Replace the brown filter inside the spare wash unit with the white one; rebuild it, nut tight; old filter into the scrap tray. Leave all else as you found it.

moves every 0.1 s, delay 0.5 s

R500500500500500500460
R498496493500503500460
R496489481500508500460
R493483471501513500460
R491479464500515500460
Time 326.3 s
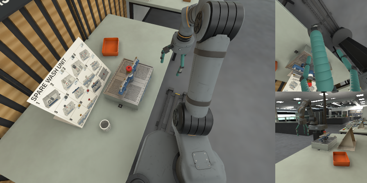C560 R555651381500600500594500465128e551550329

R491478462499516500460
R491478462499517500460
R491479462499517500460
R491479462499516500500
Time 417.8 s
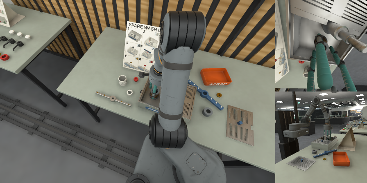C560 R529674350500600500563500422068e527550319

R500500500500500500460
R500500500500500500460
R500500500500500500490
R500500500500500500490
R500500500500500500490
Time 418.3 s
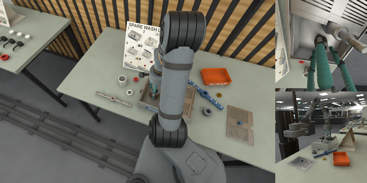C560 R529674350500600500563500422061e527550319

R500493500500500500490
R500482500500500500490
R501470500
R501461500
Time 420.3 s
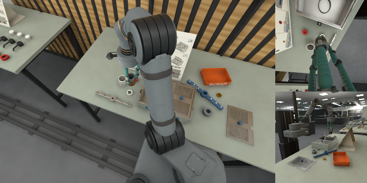C560 R487651360501600499563498423050e505551313

R469533509
R482535506501500502500
R492529503
R498519502
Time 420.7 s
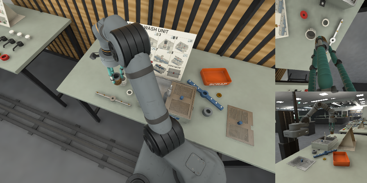C560 R464659365502600499563498423050e492563320

R501510501
R501504500
hold
hold
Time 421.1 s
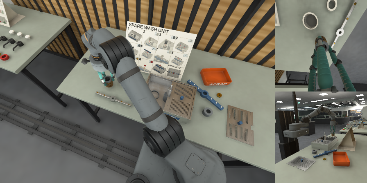C560 R455672367501600499563499422050e485574325

hold
R500501501500500500518
R500500501
hold
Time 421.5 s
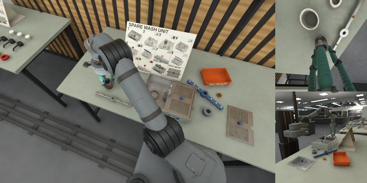C560 R454676368500600500563500422050e485575325

hold
hold
hold
R500493500
R500481500
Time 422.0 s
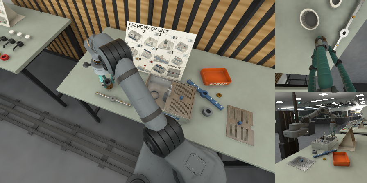C560 R454676368500600500563500422058e485575325

R505470501
R513465503
R524471507
R536484512
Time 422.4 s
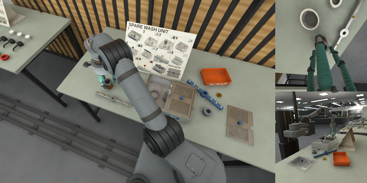C560 R454676368500600500563500422068e485575325

R542499514
R541512513
R532519510
R518520506e504508506
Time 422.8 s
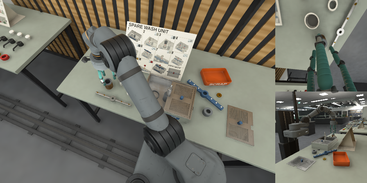C560 R458663369500600500563501423068e490567323

R507515502e499507502
R501507500
hold
hold
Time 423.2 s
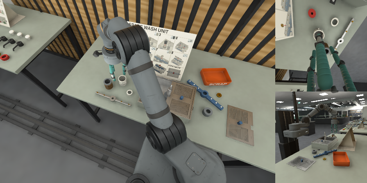C560 R475664375499600500563500422068e499565328

hold
R498506499
R497513498
R498516499
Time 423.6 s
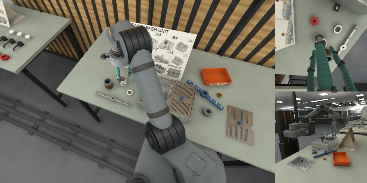C560 R478669376500600500563500422068e499567328

R499515500
R500509500
hold
hold
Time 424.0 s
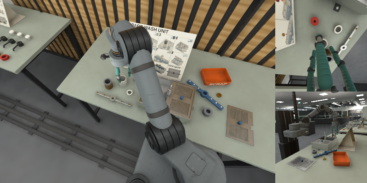C560 R478671375500600500563500423068e498568329

hold
R500500500500500500460
R500500500500500500460
R500500500500500500460
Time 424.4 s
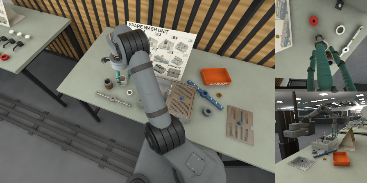C560 R477676375500600500563500422068e498570330

R500500500500500500460
R500500500500500500460
R500500500500500500490
R500500500500500500490
R500500500500500500490
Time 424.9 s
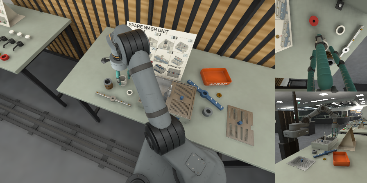C560 R477676375500600500563500422059e498570330

R500494499
R501484499
R507473496
R518466491
